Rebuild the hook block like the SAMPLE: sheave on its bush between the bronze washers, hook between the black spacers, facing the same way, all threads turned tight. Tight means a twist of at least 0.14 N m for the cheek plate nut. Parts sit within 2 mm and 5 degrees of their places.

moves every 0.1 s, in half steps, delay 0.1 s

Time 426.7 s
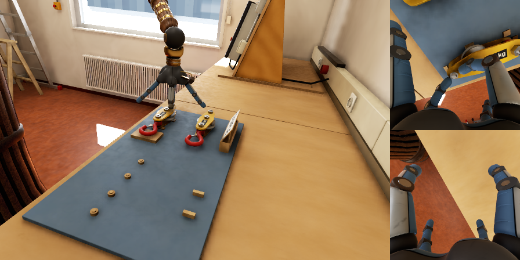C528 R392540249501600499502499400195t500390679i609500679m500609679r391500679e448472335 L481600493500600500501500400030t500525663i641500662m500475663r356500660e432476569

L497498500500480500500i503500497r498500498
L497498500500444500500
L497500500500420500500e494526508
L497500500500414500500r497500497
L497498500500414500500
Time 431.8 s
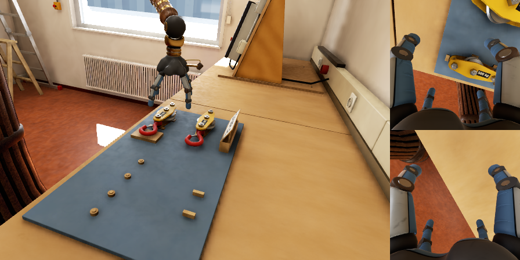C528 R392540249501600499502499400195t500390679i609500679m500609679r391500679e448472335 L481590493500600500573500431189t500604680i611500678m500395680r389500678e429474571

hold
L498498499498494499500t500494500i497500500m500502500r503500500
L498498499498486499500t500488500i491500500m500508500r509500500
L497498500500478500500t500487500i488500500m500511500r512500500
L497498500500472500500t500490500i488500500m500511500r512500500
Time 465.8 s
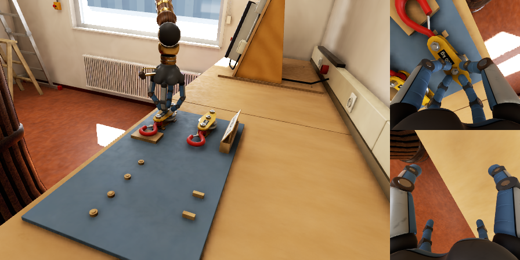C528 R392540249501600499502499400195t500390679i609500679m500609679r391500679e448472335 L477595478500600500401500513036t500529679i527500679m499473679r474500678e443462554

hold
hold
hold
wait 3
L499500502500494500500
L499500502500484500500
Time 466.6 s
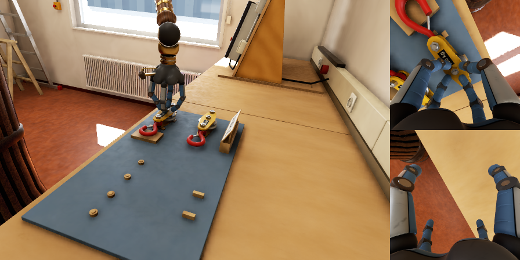C528 R392540249501600499502499400195t500390679i609500679m500609679r391500679e448472335 L477595478500600500401500513034t500527679i527501679m500473679r473500679e443462554

L497500500500456500500
L497500500501428498500
L497500500501414498500
L497500500500412500500
L499498502500414500500
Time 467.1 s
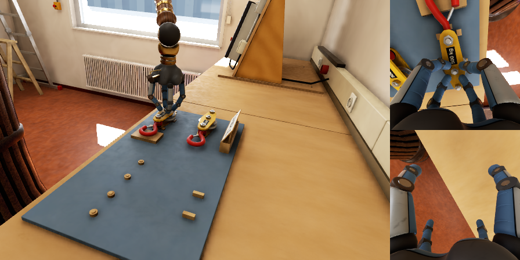C528 R392540249501600499502499400195t500390679i609500679m500609679r391500679e448472335 L477596478500600501407500464034t500527679i527501679m500473679r473500679e443463555

L499498502501414498500
L497500500501412498500
L496498499498418499500
L497484500498450499500
L498472499500482500500
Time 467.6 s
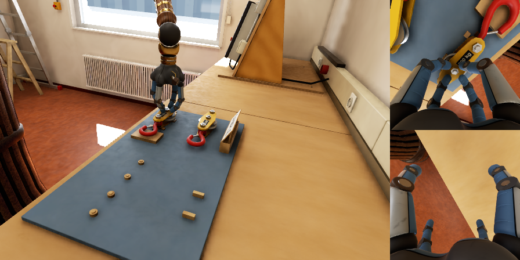C528 R392540249501600499502499400195t500390679i609500679m500609679r391500679e448472335 L477595478499600500463500407034t500527679i527501679m500473679r473500679e442465556

L496468492500490500500
L492474487500484500500
L491486481500474500500
L490496476500466500500
L488502475500464500500
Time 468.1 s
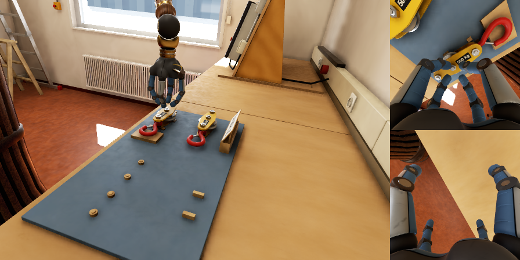C528 R392540249501600499502499400195t500390679i609500679m500609679r391500679e448472335 L476589476499600500482500402034t500527679i527501679m500473679r473500679e441461556

L488504475500464500500
L489502478501462498500
L489502478501462498500
L488502475500464500500
L488502475500464500500
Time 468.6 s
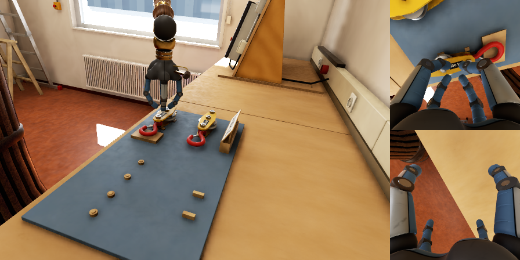C528 R392541249501600499502499400195t500390679i609500679m500609679r391500679e448472335 L474590469500600500519500402034t500527679i527501679m500473679r473500679e445463552

L488502475498464499500
L487502476498464499500
L489502480500466500500
L491502481500472500500
L493500485500480500500
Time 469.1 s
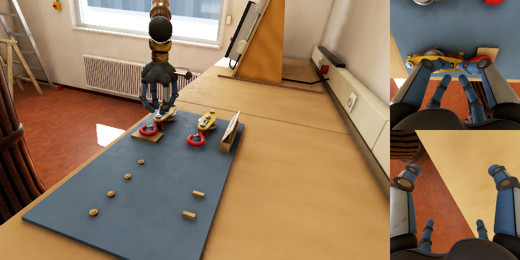C528 R392541249501600499502499400195t500390679i609500679m500609679r391500679e448472335 L471591462500600500551500414034t500527679i527501679m500473679r473500679e449465548

L494500491500486500500
hold
hold
L499498502
hold
hold
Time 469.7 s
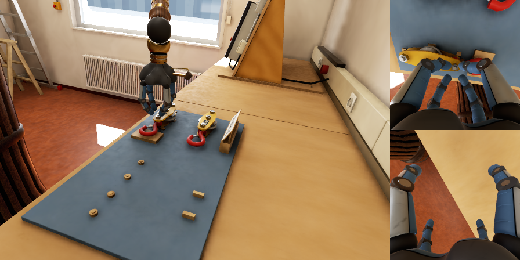C528 R392541249501600499502499400195t500390679i609500679m500609679r391500679e448472335 L470591460499600500560500420034t500527679i527501679m500473679r473500679e450466547

hold
L497510500
L496520499
L496522499
L497518500
hold
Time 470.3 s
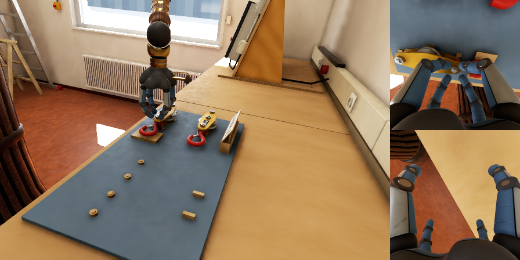C528 R392541249501600499502499400195t500390679i609500679m500609679r391500679e448472335 L470595459499600500560500420034t500527679i527501679m500473679r473500679e451469546

hold
L497498500
hold
L497500500t500497500i497499500m500503500r502500500
Lt500492500i491499500m500509500r508500500
Lt500488500i488500500m500512500r512500500
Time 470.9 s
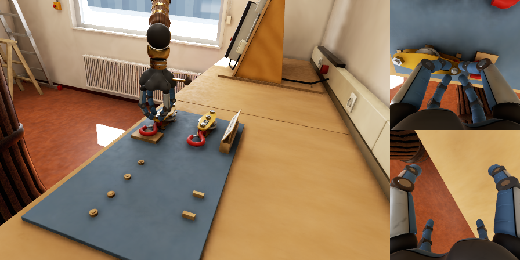C528 R392541249501600499502499400195t500390679i609500679m500609679r391500679e448472335 L470596459500600500560500420031t500525679i526500679m500474679r473500679e451470546

Lt500496499i497500499m500503499r504500499
Lt500494497i491500495m500509495r509500495
Lt500488491i480500487m500518488r517500488
Lt500486492i478500487m500519488r518500489
Lt500485491i477500486m500519488r515500490
